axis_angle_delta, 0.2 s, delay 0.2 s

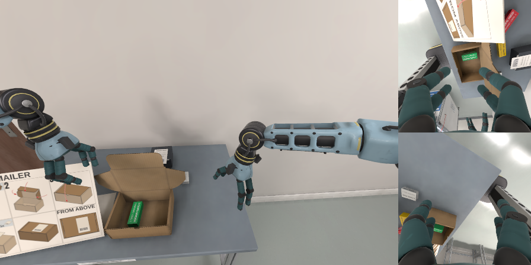R 430 -168 1027, -8 19 -98, -92 -38 0, 112, tips 19 -66 131, 19 66 131, -19 66 131, -19 -66 131. L 483 294 1136, -6 -19 -98, 96 -30 0, 49, tips 19 33 131, 19 -33 131, -19 -33 131, -19 33 131. Base. Head -8 36. Camera 138 -14 1497, 80 -12 -59, -14 -99 0

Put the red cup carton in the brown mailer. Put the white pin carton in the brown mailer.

right position: 0.1 0.2 0.0; rotation: -0.28 0.96 0.03 0.1; thumb: 0.0 0.0 0.0; index: 0.0 0.0 0.0; middle: 0.0 0.0 0.0; ring: 0.0 0.0 0.0
left position: 0.1 0.2 -0.1; rotation: -0.81 0.58 0.04 0.1; gripper: 4.9; thumb: 0.0 0.0 0.0; index: 0.0 0.0 0.0; middle: 0.0 0.0 0.0; ring: 0.0 0.0 0.0
base: 5.3 10.6 -8.7
